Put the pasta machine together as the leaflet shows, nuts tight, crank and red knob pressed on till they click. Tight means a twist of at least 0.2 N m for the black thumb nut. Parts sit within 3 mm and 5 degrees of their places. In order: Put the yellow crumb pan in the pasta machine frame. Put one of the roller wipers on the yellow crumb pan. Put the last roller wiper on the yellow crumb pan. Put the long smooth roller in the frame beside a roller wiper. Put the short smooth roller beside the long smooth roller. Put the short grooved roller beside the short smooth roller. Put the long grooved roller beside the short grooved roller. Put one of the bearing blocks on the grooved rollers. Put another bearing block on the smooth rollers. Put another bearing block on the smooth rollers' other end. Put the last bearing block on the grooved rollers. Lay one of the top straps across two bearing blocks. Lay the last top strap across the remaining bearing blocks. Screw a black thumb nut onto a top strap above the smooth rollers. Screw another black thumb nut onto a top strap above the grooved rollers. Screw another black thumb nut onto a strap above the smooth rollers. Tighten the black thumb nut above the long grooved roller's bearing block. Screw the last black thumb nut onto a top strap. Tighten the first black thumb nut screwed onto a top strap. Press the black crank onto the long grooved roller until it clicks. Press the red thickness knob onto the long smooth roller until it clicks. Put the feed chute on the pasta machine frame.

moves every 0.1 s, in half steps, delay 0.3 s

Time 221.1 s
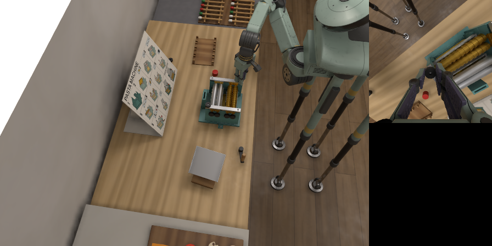C558 R571810508500600500414500450023e611763587

R501502498500620500500e500498500
R501502498500620500500e497502501
R501502498500620500500e498500499
R501502498500618500500e496504500
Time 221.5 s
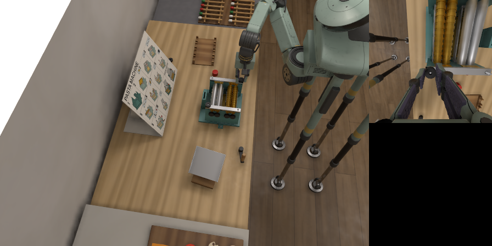C558 R571810508500600500406500535023e611763587

R499502497500618500500e498500499
R499502497500620500500e496502500
R499502497500620500500e500498500
R499502497500620500500e496504502
